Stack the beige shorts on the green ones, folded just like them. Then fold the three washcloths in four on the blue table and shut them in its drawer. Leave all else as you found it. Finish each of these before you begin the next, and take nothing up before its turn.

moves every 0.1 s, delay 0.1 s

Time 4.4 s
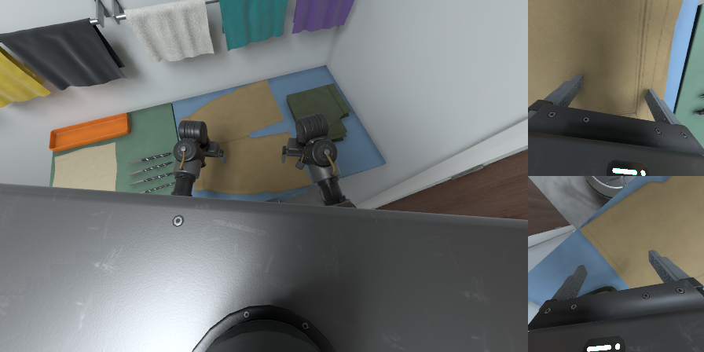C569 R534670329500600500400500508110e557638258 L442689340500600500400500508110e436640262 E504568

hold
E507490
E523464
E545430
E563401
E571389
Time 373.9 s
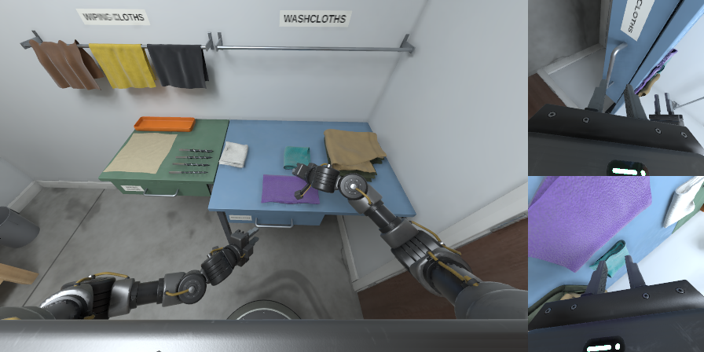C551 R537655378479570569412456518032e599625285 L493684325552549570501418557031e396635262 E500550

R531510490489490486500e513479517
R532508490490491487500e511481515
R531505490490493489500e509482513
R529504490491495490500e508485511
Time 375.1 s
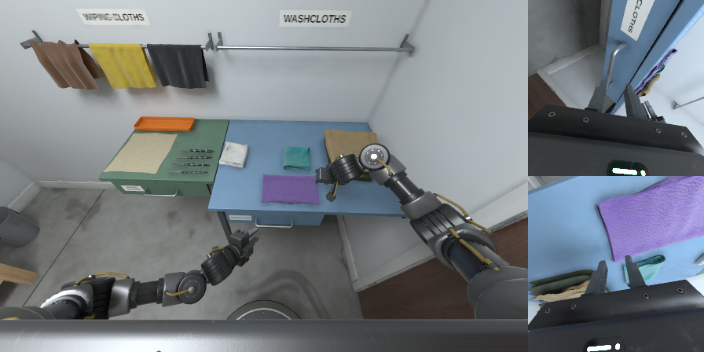C551 R560660371491589546401488504032e607611295 L493684325552549570501418557031e396635262 E500550

R500509502500501500513
R499515503
R499518503
R499520503
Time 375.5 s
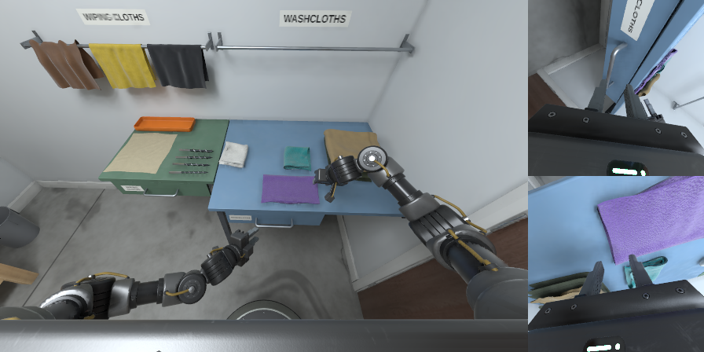C551 R559663371492589545401488505045e607612295 L493684325552549570501418557031e396635262 E500550

R499520502
R499521501
R500521500501499500503
R500517500
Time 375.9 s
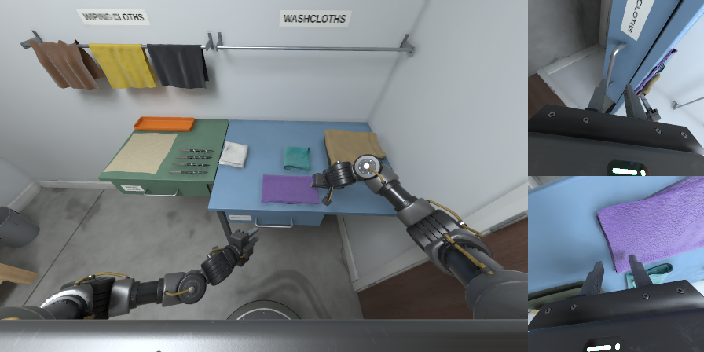C551 R559671372492589545401488505045e606614293 L493684325552549570501418557031e396635262 E500550

R500513499
hold
hold
hold
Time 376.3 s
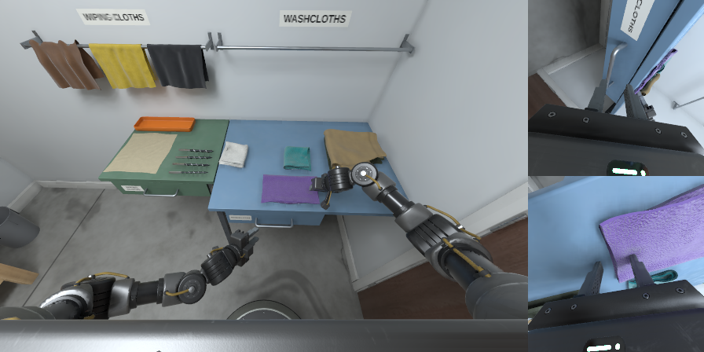C551 R559676372492588546401488504048e606616291 L493684325552549570501418557031e396635262 E500550

hold
hold
R499502500499501501495
R498502500499501502490
R496502500
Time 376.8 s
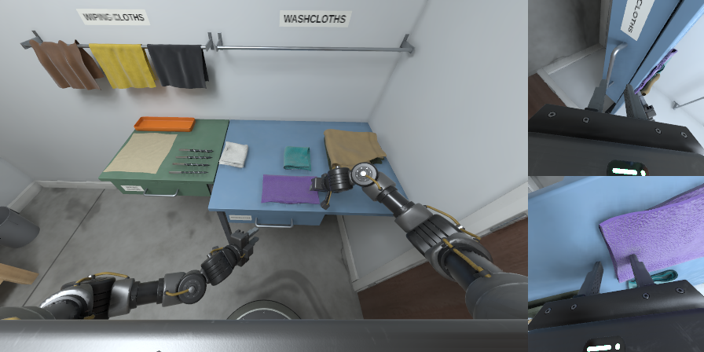C551 R559676373492588546401488505049e606616291 L493684325552549570501418557031e396635263 E500550

R495502500500499503490
R495502500500499503500
R496502500500500503495
R495502500500500504500
